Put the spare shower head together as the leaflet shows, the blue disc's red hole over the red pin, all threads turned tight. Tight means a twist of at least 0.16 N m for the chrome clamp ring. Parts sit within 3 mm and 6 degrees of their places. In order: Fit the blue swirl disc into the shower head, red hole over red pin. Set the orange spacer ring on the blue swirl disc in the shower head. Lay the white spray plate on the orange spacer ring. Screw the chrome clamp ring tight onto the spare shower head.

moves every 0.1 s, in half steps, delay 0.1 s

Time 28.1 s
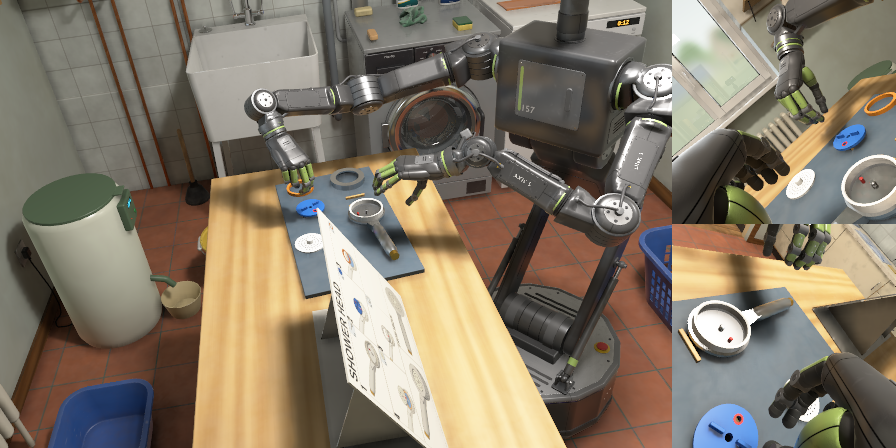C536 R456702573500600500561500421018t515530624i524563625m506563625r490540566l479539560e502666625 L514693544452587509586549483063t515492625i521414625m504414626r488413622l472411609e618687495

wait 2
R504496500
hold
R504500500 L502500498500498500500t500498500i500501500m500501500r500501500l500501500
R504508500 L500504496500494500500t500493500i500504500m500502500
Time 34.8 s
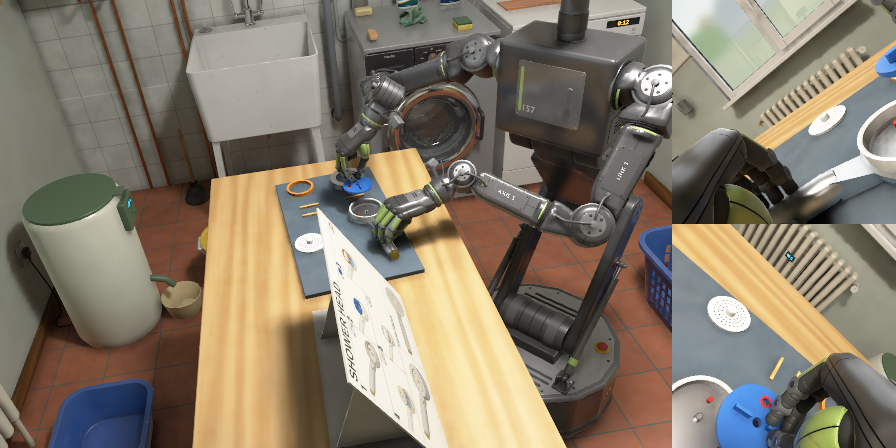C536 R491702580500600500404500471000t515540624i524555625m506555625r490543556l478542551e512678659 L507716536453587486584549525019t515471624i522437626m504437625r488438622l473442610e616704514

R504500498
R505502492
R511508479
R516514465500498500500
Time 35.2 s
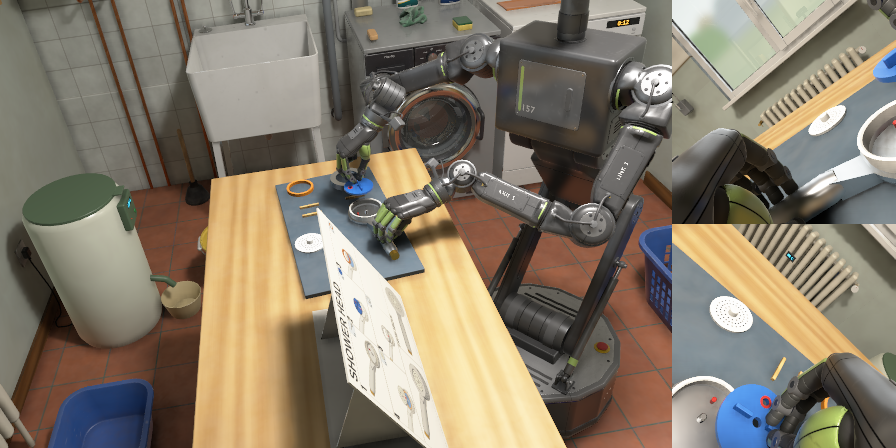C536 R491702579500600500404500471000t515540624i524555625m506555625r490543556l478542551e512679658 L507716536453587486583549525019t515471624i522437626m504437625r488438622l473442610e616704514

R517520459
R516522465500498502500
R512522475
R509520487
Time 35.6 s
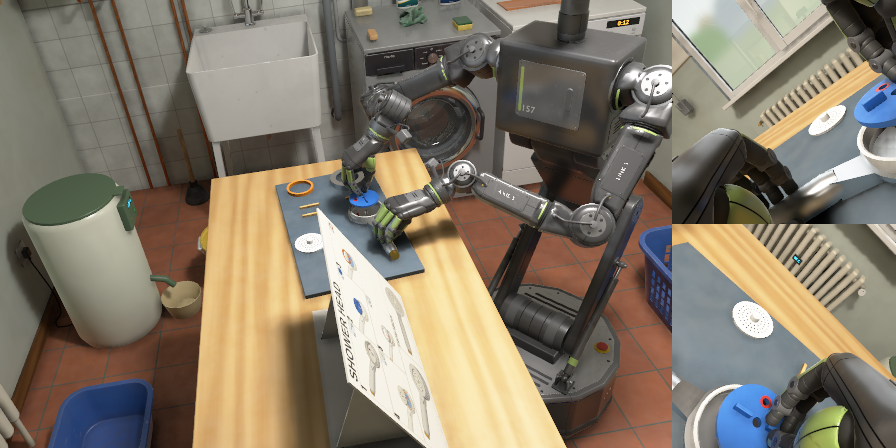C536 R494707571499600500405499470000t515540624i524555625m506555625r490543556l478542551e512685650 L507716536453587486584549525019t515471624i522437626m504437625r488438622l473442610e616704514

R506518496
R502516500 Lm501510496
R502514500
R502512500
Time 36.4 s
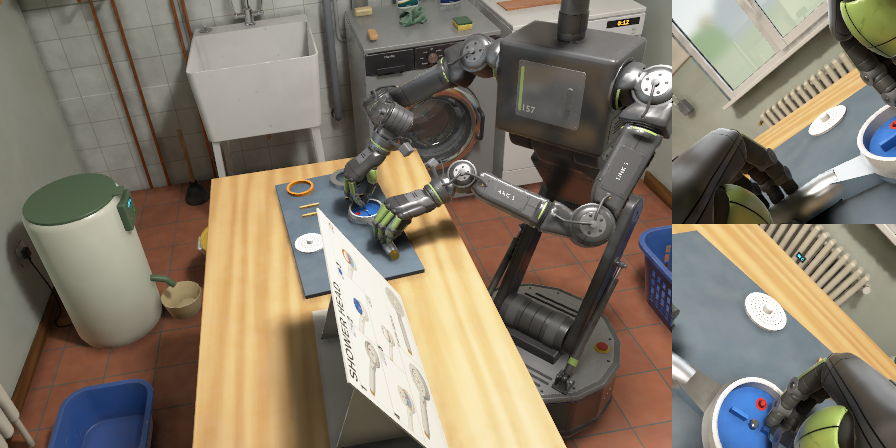C536 R495715570499600500405499470000t515545622i523553624m506552624r490543556l478542551e514688651 L507716536453587486583549525019t516471624i522437626m504437625r488438622l473442610e616704514

R504504500
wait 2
R504506500t501505498m500498499l500500501
R506504500t501499500i500501500m500502500r500499502
R508504499t500492501i500505500m500506501r500498507l501498505
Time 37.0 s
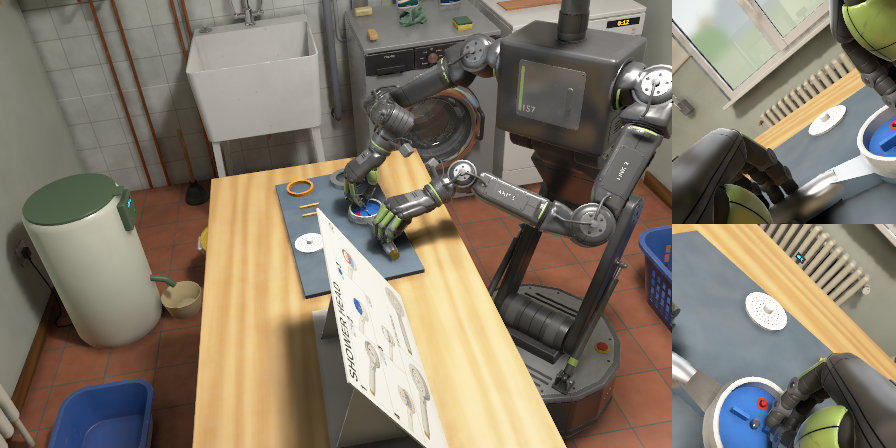C536 R495715570498600500405499470000t515545622i523553625m506553624r490543556l478542551e514688651 L507716536453587486583549525019t516471624i522437626m504437625r488438622l473442610e616704514

R508504497t500488502i500507501m500508502r500498506l501498508
R508496497t500487502m500507501
R504486502i500504501r500500502
R498472504t500498500i500501500r500500502
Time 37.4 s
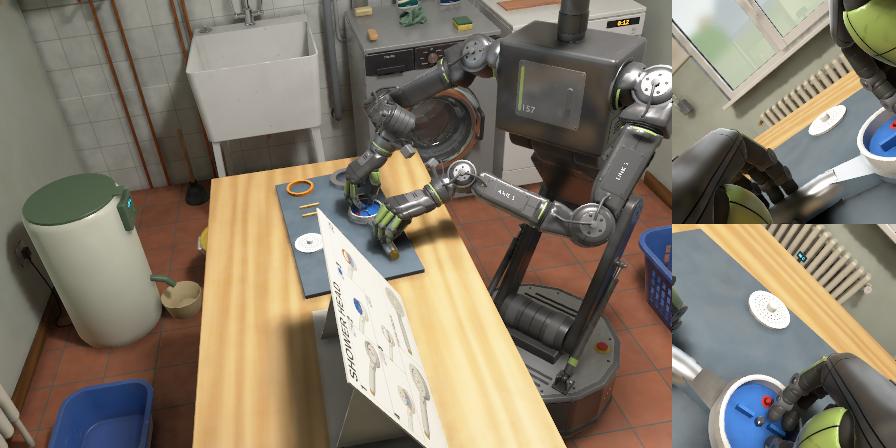C536 R496715570499600500405499470013t515533624i523560625m506561625r490541562l478539558e514689650 L507716536453587486583549525019t516471624i522438626m504437625r488438622l473442610e616704514

R491462511t500495500i500506500m500505500r500500502
R477460520500502500500t500484500i500517500m500517500r500500502
R466466529500504500500t500472500i500527500m500526500
R455476537500510500500t500472500i500528500m500528500r500499501
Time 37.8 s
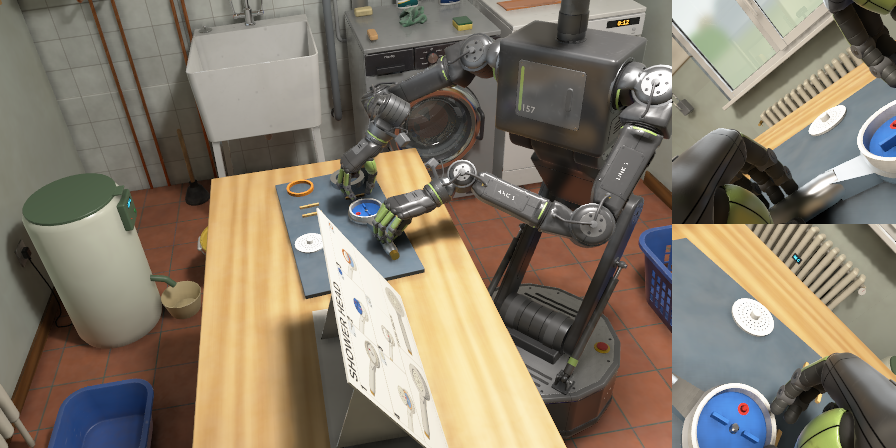C536 R491707574499600500404499471045t515517625i523577626m506577625r490541565l478540559e512684653 L507716536453587486583549525019t516471624i522438626m504437625r488438622l473442610e616704514

R449488542500516500500r500499501
R447496542500520500500
R447500544500522500500
R447498544500522500500e502476528
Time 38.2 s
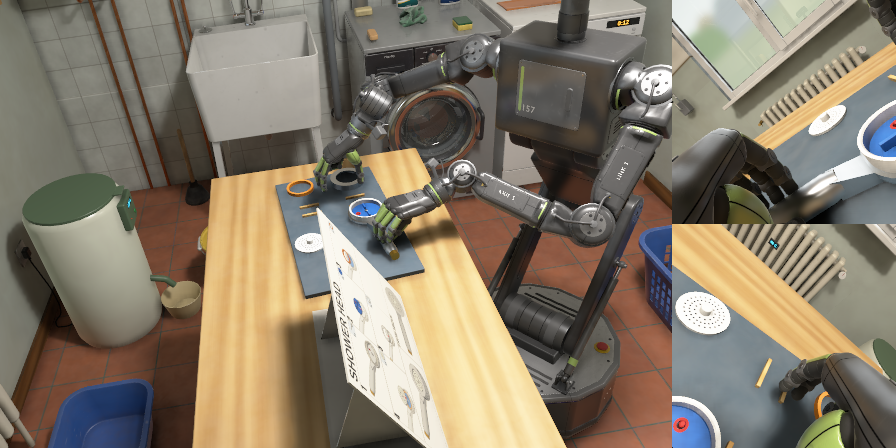C536 R479706583499600500401499484082t515499624i523595626m506595625r490540566l478540559e513679660 L507716536453587486583549525019t516471624i522438626m504437625r488438622l473442610e616704514

R447498544498522500500
R445500542498522500500
R447500542500522500500
R447500544500522500500
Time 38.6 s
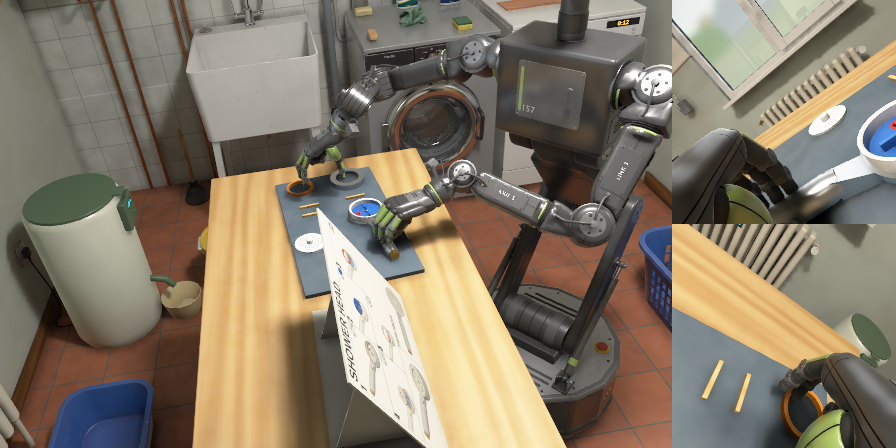C536 R466707593500600500400500501082t515498624i523595626m506595625r490540566l478540559e513676664 L507716536453587486583549525019t516471624i522438626m504437625r488438622l473442610e616704514

R447500542500520500500
R449504540500518500500
R453506538500514502500
R466506529
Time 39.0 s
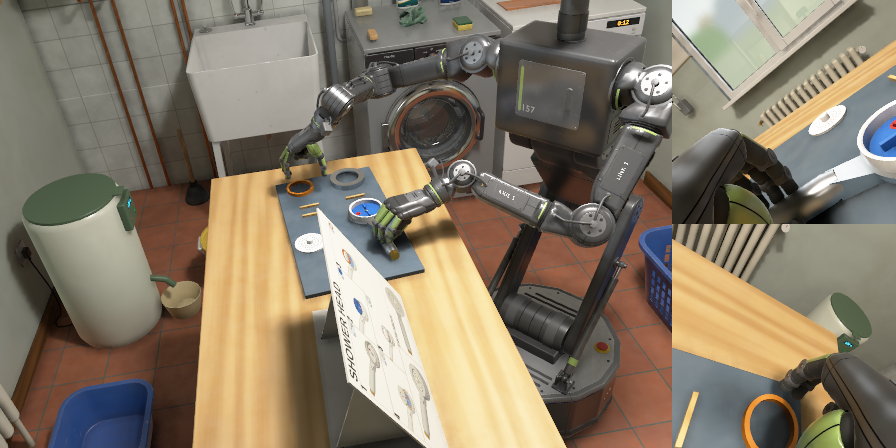C536 R456708600500600500401500513082t515498624i523595626m506595625r490540566l478540559e513674665 L507716536453587486583549525019t516471624i522438626m504437625r488438622l473442610e616704514

R479504520
hold
R500498502500500500500
hold
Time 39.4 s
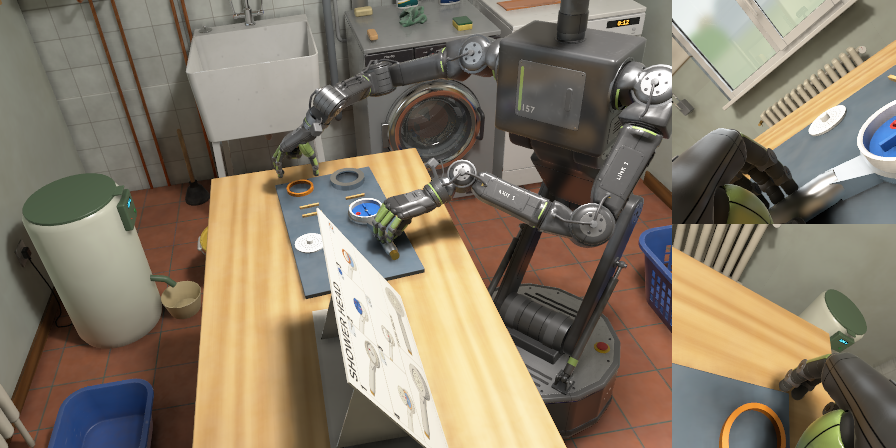C536 R452709604500600500401500514082t515498624i523595626m506595625r490540566l478540559e514673667 L507716536453587486583549525019t516471624i522438626m504437625r488438622l473442610e616704514

hold
R502506498t500497500i500503500m500503500
R500516498
R500530500t500498500m500502500 Lt503475491i498518493m500511495r500502500
R500536500
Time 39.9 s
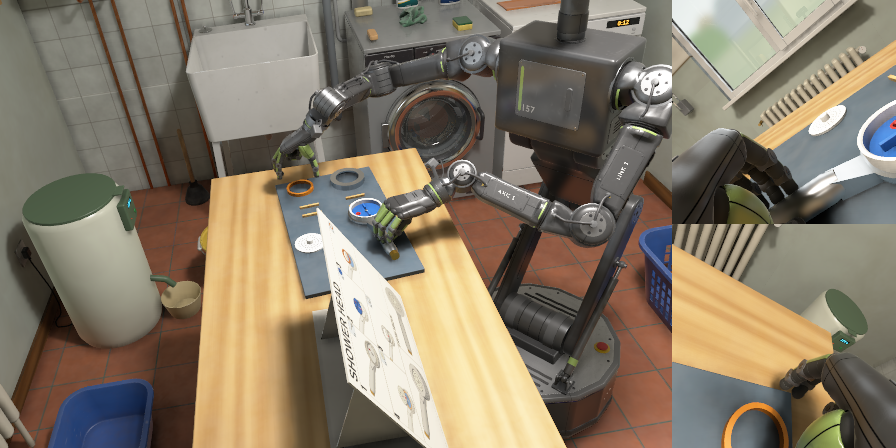C536 R451712604500600500401500514087t515496624i523598626m506598625r490540566l478540559e514675666 L507716536453587486583549525019t516471624i522438626m504437625r488438622l473442610e616704514

R500532498
R502524500t500506500i500496500m500495500
R502514500
R502508500t500505500i500496500m500495500
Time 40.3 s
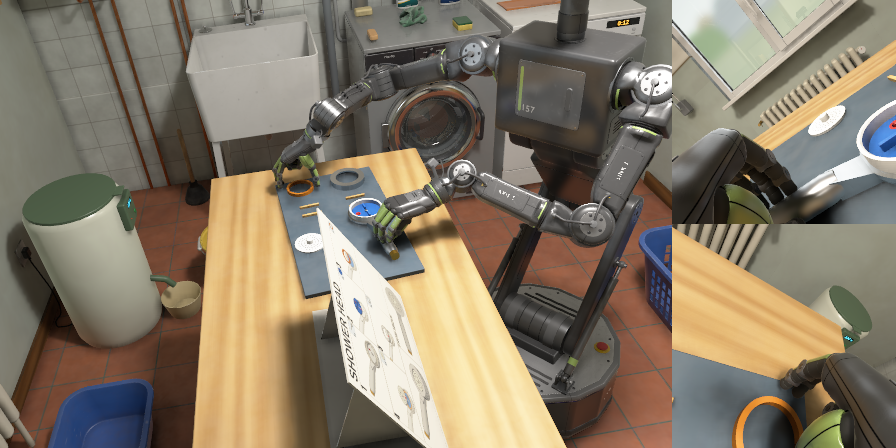C536 R451718604500600500401500514085t515497624i523597626m506597625r490540566l478540559e515676666 L507716536453587486584549525019t515471624i521438626m504437625r488438622l473442610e616704514

Rt500505500i500497500m500495500
R502500500t500505500i500496500m500495500
Rt500505500m500495500
Rt499500500i500496500m501500500
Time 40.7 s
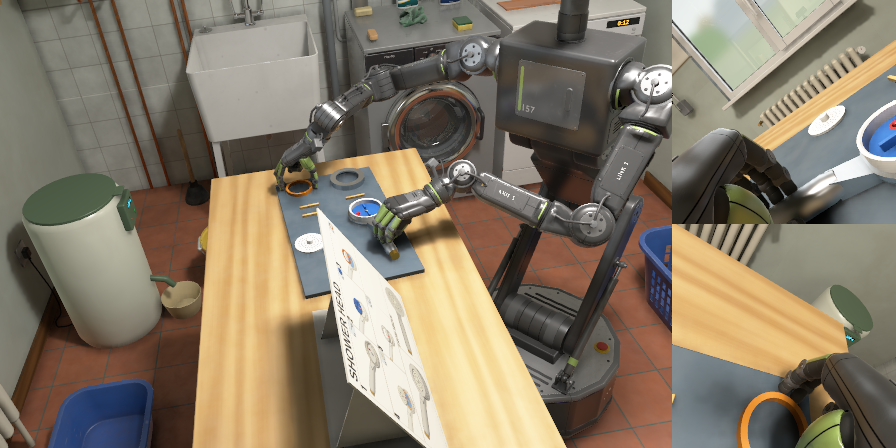C536 R451720604500600500401500514072t515504624i523591626m506590625r490540566l478540559e515677666 L507716536453587486584549525019t515471624i521438626m504437625r488438622l473442610e616704514

Rt500499500i500496500
Ri500501500
Rt501506500i500501500m500498500
Rt501512500i500499500m499495500r500501498l501500498
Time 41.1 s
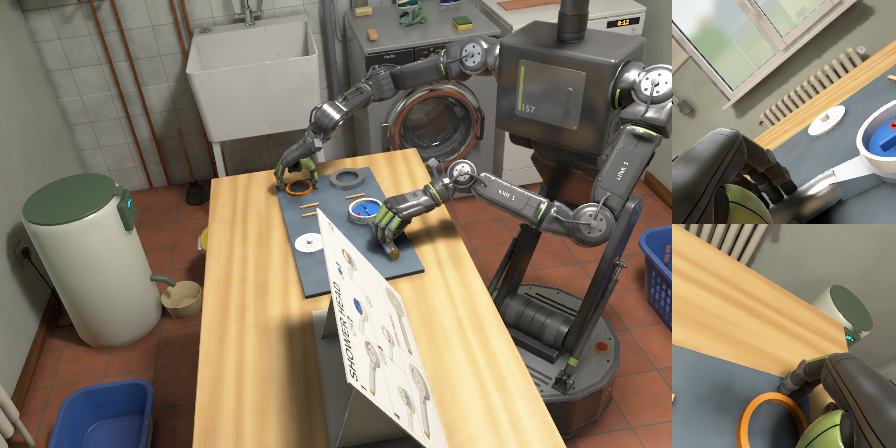C536 R451720604500600500401500514072t515504624i523590626m507590625r490540566l478540559e515677666 L507716536453587486584549525019t515471624i521438626m504437625r488438622l473442610e616704514

R504496500t500514500i500495500m499493500r500500497
R504490500t500511500i500494500r500500497l501500497
R504482500t500512500i500493500m500491499r500500497
R510462493r500500497l500500498
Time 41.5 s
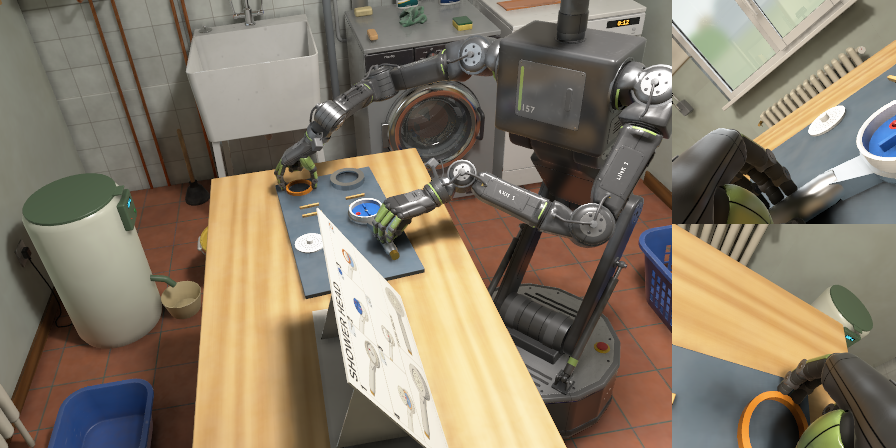C536 R451718604500600500401500514069t515506624i524589625m506590625r490540562l479540556e515677666 L507716536453587486584549525019t515471624i521438626m504437625r488438622l473442610e616704514

R521444486m500492499r500500497l500500498
R536434475
R550440464t500513500m500493500r500501497l500501498
R563460451e486506467
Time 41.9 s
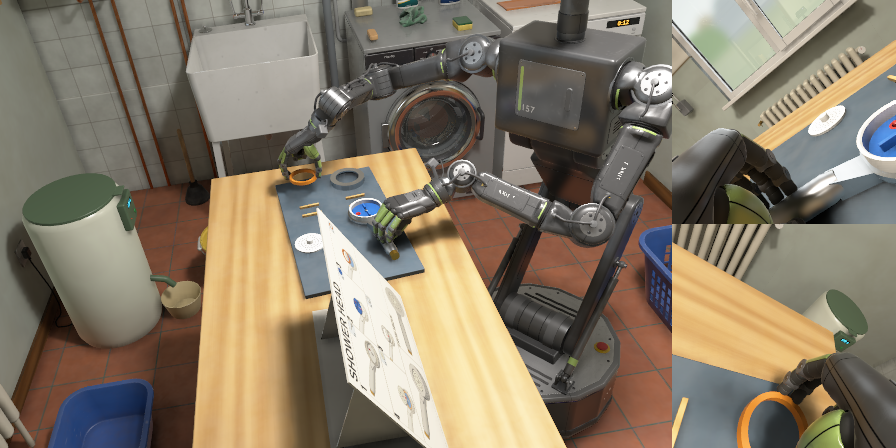C536 R458706599500600500401500515069t515505624i524589625m506589625r490540559l479540554e513676663 L507716536453587486584549525019t515471624i521438626m504437625r488438622l473442610e616704514

R572480443502500500500r500501498l500501498
R578492438
R580498436i499495500r500501498l500501498
R578500438e492524442
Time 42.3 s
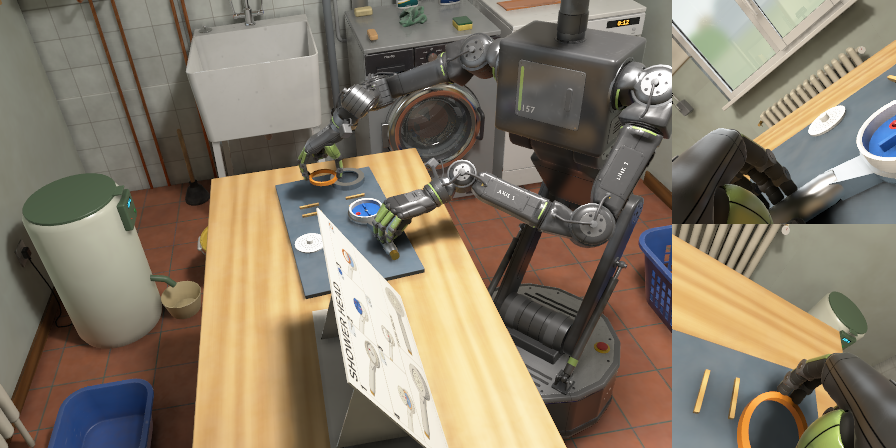C536 R472704587499600500401499515069t515505624i524589625m506589625r490541557l478541552e511679656 L507716536453587486584549525019t515471624i521438626m504437625r488438622l473442610e616704514

R576500440e482494451
R574500441r499501499e467448458
R572502443e463428459
R557502460e473438464
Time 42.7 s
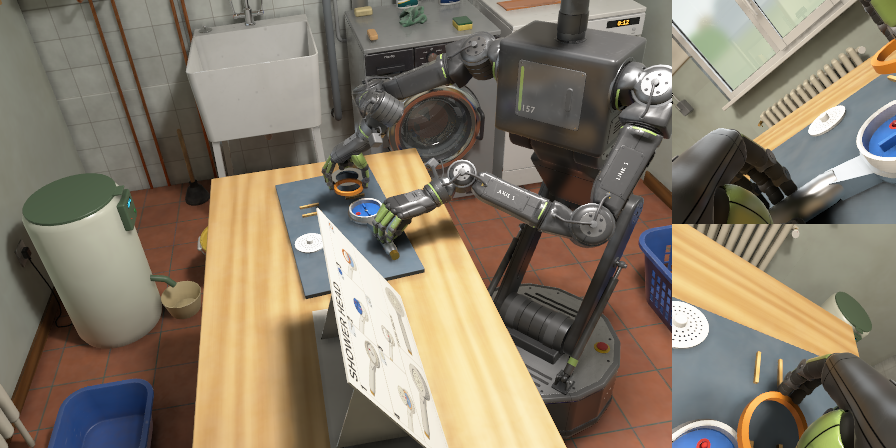C536 R490705572499600500401499515069t515505624i523589625m506589625r490542556l478542551e505673642 L507716536453587486584549525019t515471624i521438626m504437625r488438622l473442610e616704514

R540500473e484460471
R521500486e493482484
R508498495500500500500e498494494
hold
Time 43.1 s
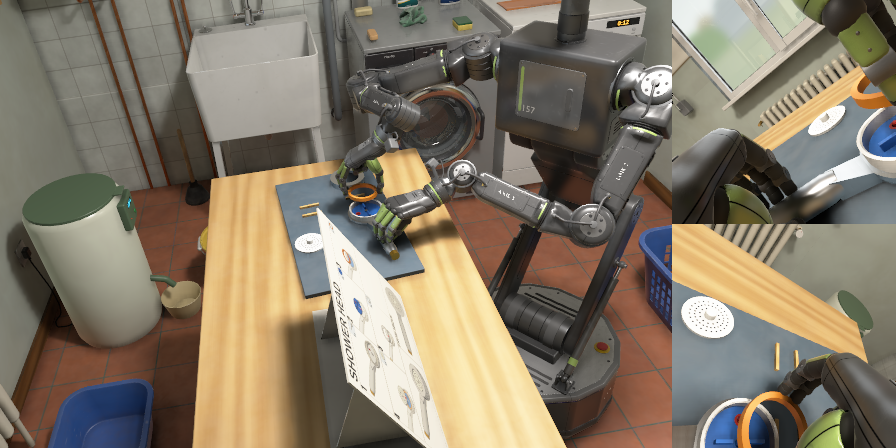C536 R495705568500600500401500515069t515505624i523589625m506589625r490542556l478542551e503668638 L507716536453587486584549525019t515471624i521438625m504437625r488438622l473442610e616704514

hold
R504502496502500498500
R507508489504500498500
R509516483506500500500
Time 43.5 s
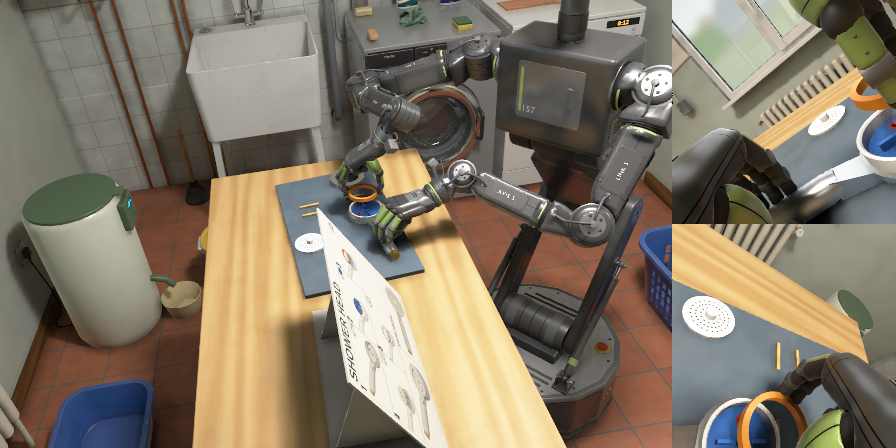C536 R495706568500600501401500515069t515505624i523589625m506589625r490542556l478542551e503668637 L507716536453587486584549525019t515471624i521438626m504437625r488438622l473442610e616704514

R509522481506500500500e498498474
R507522485504500500500e499496482
R504518494e499496492
R502514498e498496502
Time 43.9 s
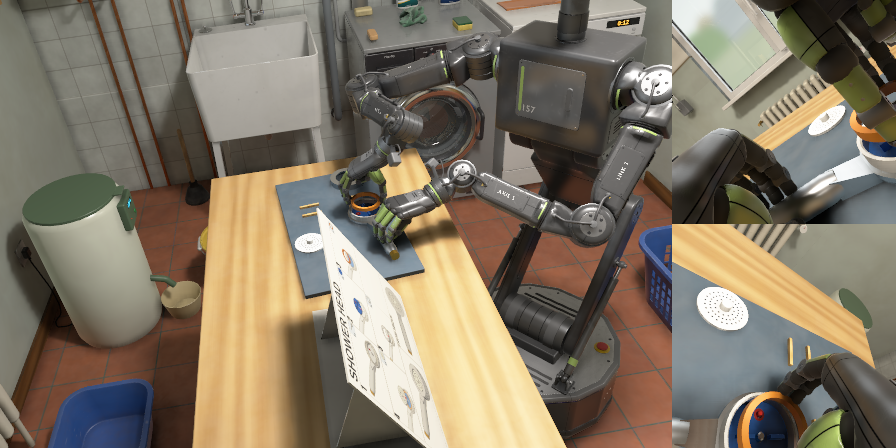C536 R496710565501600504401500515069t515505624i523589625m506589625r490542556l478542551e502668633 L507716536453587486584549525019t515471624i521438625m504437625r488438622l473442610e616704514

R502512500e498494502
R502508500e498490500
R502504500e498490500
hold
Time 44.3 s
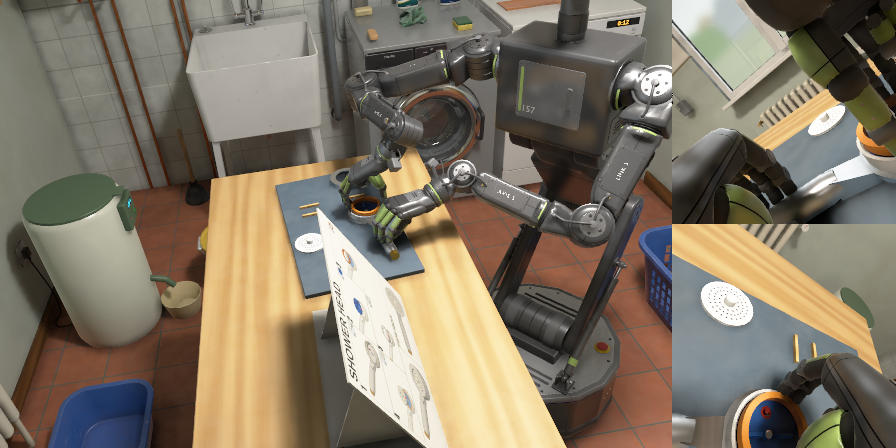C536 R496713565501600504401500515069t515505624i523589625m506589625r490542556l478542551e502667633 L507716536453587486584549525019t515471624i521438625m504437625r488438622l473442610e616704514

hold
Rt499510500i500496500m501495499
R502496500t500503500i500499500m500498500e498488500
Rt500499500i500501500m500501500e496484502
R502494500t501502500i500498500m500499500r500498510l501497509
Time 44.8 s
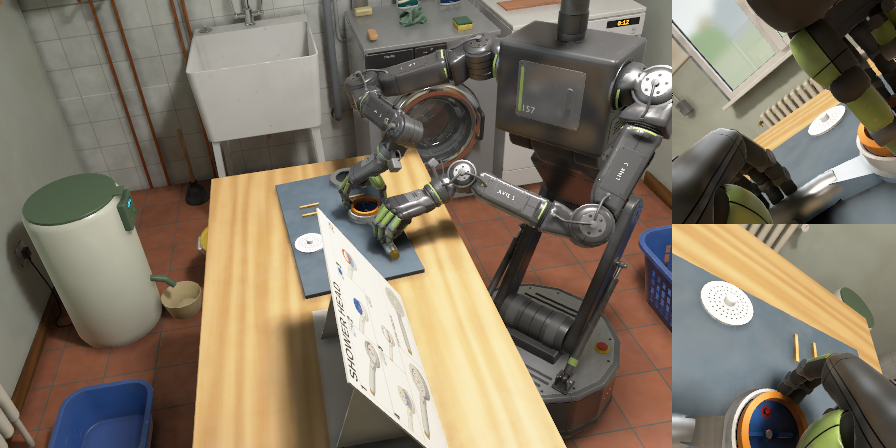C536 R496713565501600504401500515070t515505624i524589625m507590625r490542556l478542551e501664633 L507716536453587486584549525019t515471624i521438625m504437625r488438622l473442610e616704514

R502490500t501508500i500496500m500496499r500498509l501497508e498486498
R502482500t500513500i500493500m500494499r500499504l501499504e496476498
R496470496t500514500m500494500r500500497l501501497e494466498
R489462493500498500500m500494500r500500497l501501497e496464494
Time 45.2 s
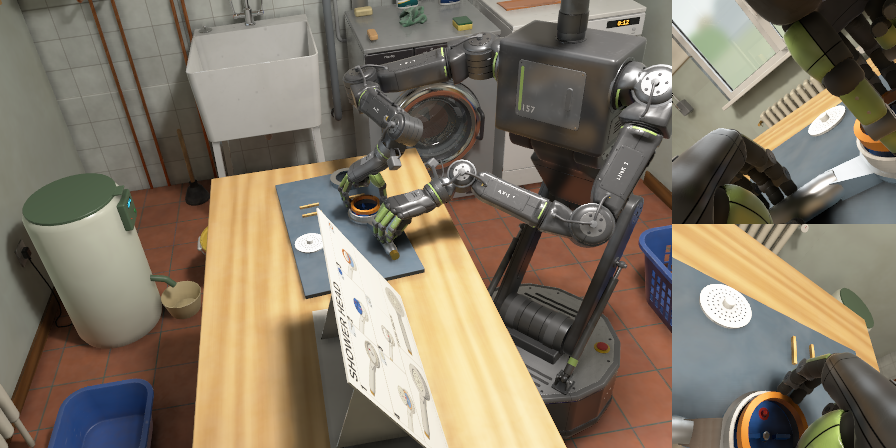C536 R496711565501600504401500515069t515505624i524589625m506589625r490541563l479539557e501660632 L507716536453587486584549525019t515471624i520438625m504437625r488438622l473442610e616704514

R479460483500492500500r500500497l500500498e496460496
R468466476500484500500i499493501r500501497l500500498
R464482475500476500500
R466496476498470500500
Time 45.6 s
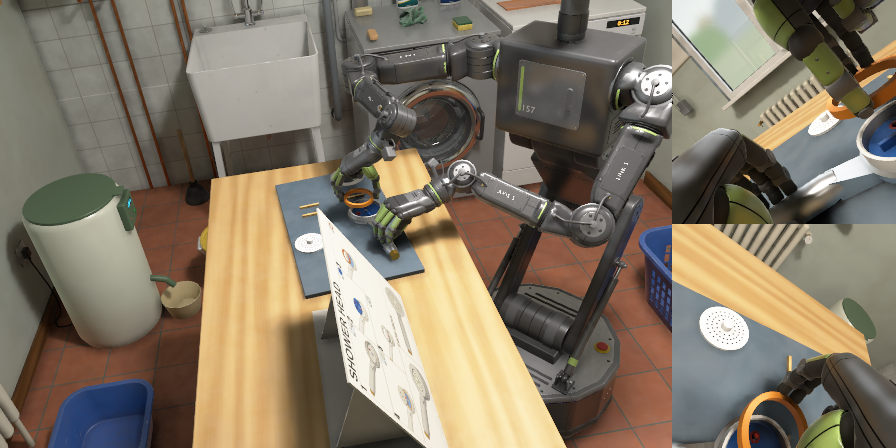C536 R491704561500600504400500509069t515505624i524589625m507589625r490541559l479540554e500654632 L507716536453587486584549525019t515471624i521438625m504437625r488438622l473442610e616704514

R468502476498466500500r500501498l500501498
R470502476498464500500
R468502476496464500500
R468502476496466500500
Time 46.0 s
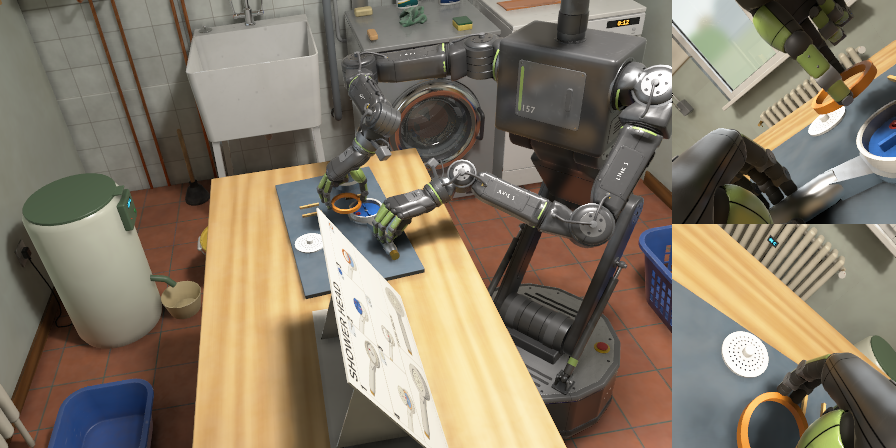C536 R483705555500600504402501481069t515505624i524589626m507589625r490542557l478541552e500654636 L507716536453587486584549525019t515471624i520438625m504437625r488438622l473442610e616704514

R468504478498466500500r500501499l500501499
R470504478498466500500
R468504478498464500500
R468504476498464498500
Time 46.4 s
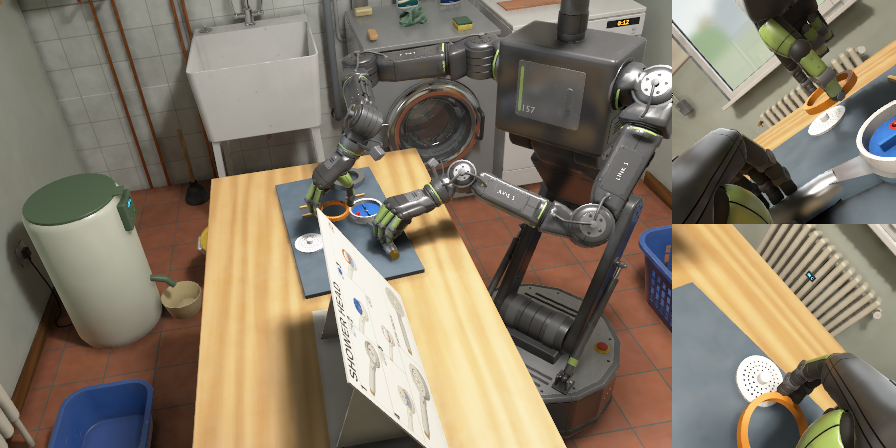C536 R475706550499600502410501456069t515505624i524589626m507589625r490543556l478542551e500654638 L507716536453587486584549525019t515471624i520438625m504437625r488438622l473442610e616704514

R468504476498466498500 Lt502475491
R470502476496466500500
R468504474496468500500
R466506474498474500500
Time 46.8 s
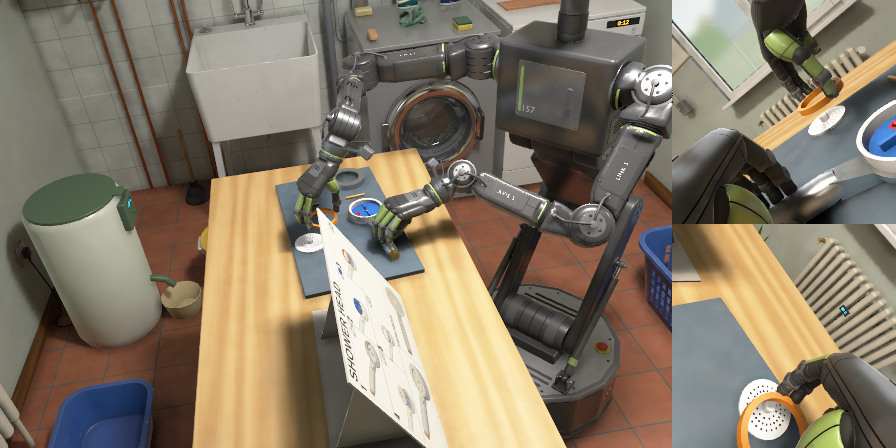C536 R469707546500600501422501437069t515505624i524589626m507589625r490543556l478542551e500655637 L507716536453587486584549525019t515471624i520438625m504437625r488438622l473442610e616704514

R470508480498484502500
R479508485498492502500
R491504493
hold
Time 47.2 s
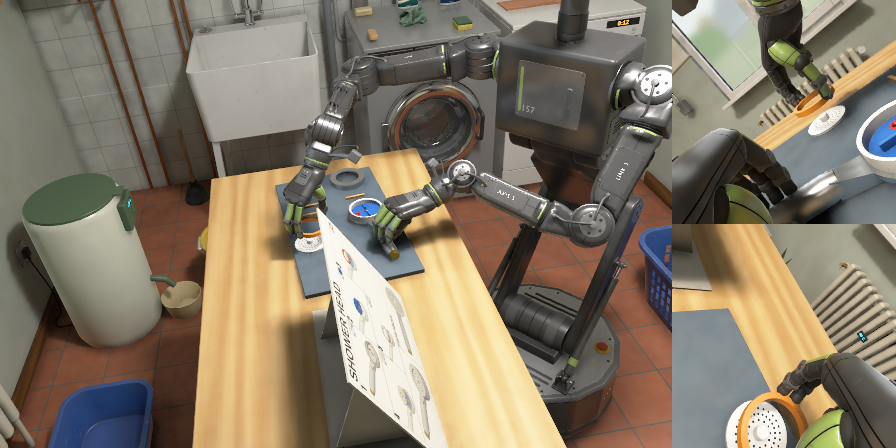C536 R462710542500600500432500427069t515505624i524589626m507589625r490543556l478542551e500657633 L507716536453587486584549525019t515471624i520438625m504437625r488438622l473442610e616704514

hold
R510492505
R519486513
R532478524
